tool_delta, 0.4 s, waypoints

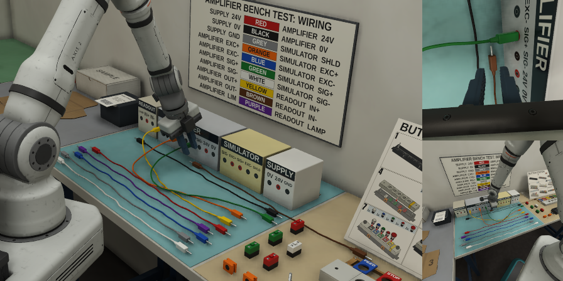R -35 634 1417, 28 93 24, 70 -37 61, 20. Base. Camera 700, 2 40 92, 100 -4 0

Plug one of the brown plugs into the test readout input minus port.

R492499509500500500500
